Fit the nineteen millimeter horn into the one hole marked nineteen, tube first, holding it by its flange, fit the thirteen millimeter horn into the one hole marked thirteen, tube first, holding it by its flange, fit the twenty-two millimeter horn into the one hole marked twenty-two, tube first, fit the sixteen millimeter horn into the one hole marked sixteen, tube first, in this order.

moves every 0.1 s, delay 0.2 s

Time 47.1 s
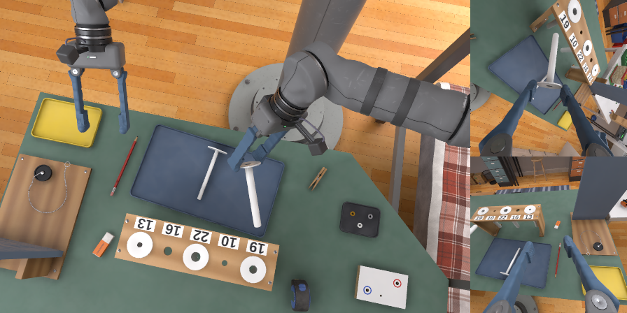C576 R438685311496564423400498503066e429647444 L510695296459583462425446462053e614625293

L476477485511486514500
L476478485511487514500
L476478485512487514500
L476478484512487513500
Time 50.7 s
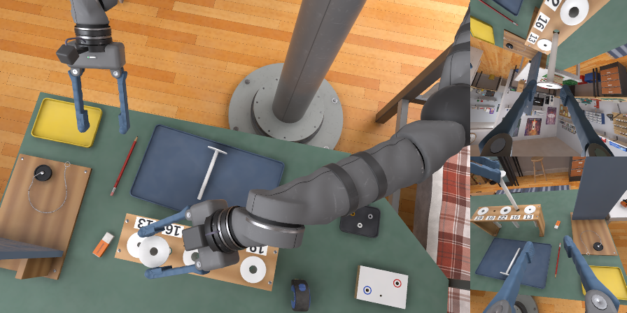C576 R438685311496564423400498503066e429647444 L467670250422560482523500403053e591638301

L500512500
L500518500
L500530500
L500541500
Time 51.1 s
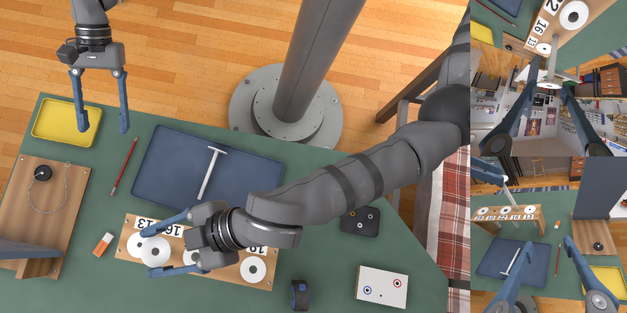C576 R438685311496564423400498503066e429647444 L467673250422560482523500403053e591640302

L500548500
L500550500
L500546500e494519510
L501540500
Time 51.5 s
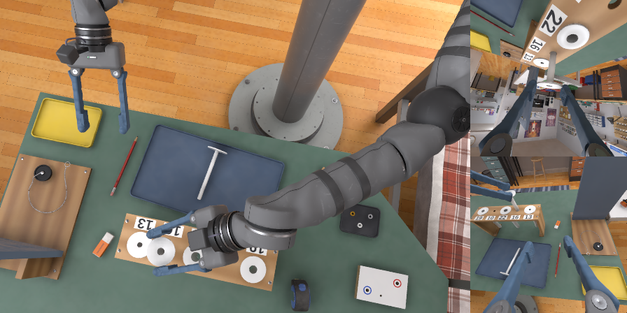C576 R438685311496564423400498504066e429647444 L467688250422560482522500403053e590647305

L500530500
L500521500500499500513
L500512500
hold
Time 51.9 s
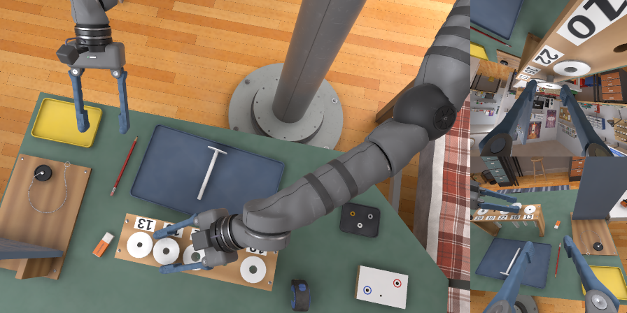C576 R438685311496564423400498504066e429647444 L467702250422560482522500403053e587653308

hold
hold
hold
hold
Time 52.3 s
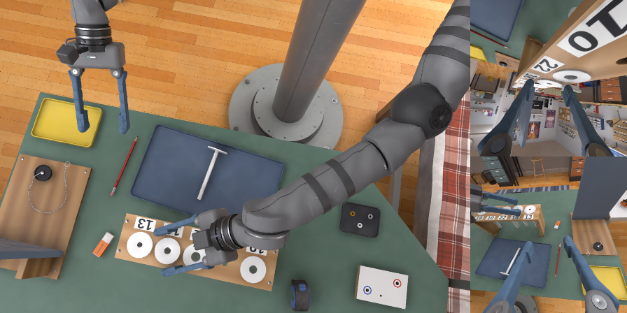C576 R438685311496564423400498503066e429647444 L467704250422560481523500403066e586655309

hold
hold
L501489502
L501478505
L504467515
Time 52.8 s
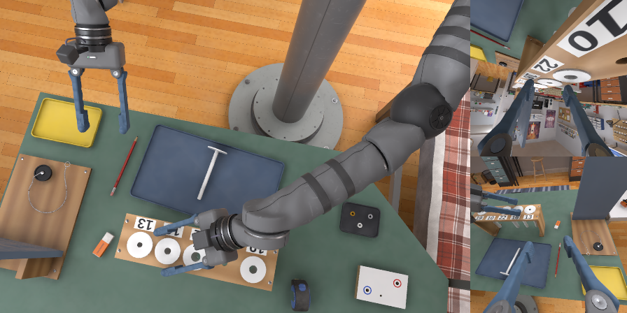C576 R438685311496564423400498503066e429647444 L467704250422560481523500403066e586655309

L506463527
L508463536
L508464538e529489485
L508470536
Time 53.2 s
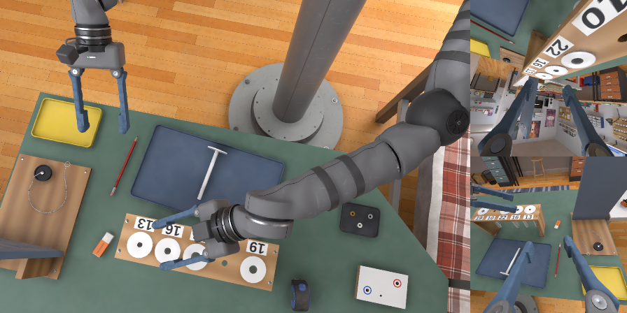C576 R438685311496564423400498503066e429647444 L468694255422560481524500403066e594653305

L507475530
L505482523
L503487516
L502493510500501500500
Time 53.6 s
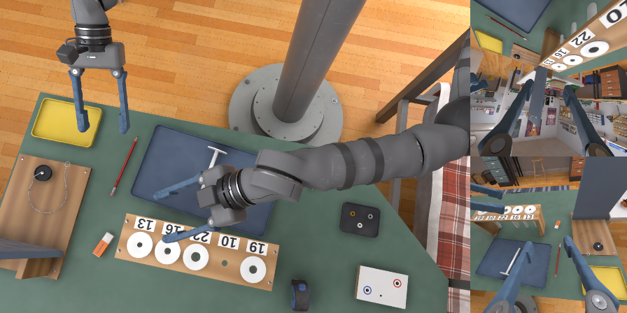C576 R438685311496564423400498503066e429647444 L471682267422560480524499403066e603649301

hold
hold
hold
hold
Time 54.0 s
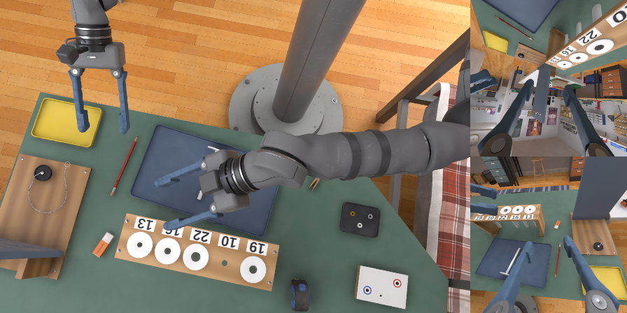C576 R438685311496564423400498503066e429647444 L472679272422560481523499403066e605648300

hold
hold
hold
hold
